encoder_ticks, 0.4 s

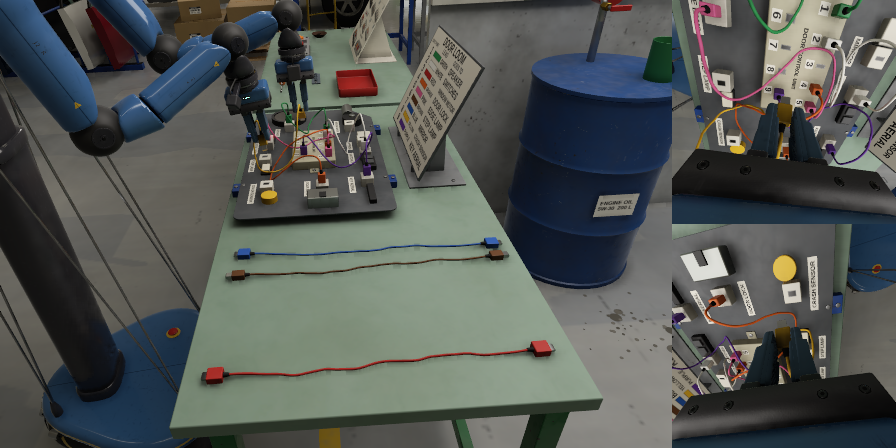R joints -25 10 107 1 -107 -58, 477 -24 177, 16 9 -98, -98 12 -15, 18. L joints -8 26 85 5 -107 -89, 591 128 179, 5 -9 -99, 99 -14 7, 18. Torso joints 830. Base. Camera 483 -1100 634, 12 82 -56, 98 -18 -4
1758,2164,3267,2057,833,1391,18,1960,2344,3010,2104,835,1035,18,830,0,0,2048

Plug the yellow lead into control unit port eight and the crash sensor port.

1929,2103,3244,2331,916,1290,0,2080,2391,2832,2345,874,953,0,830,0,0,2048
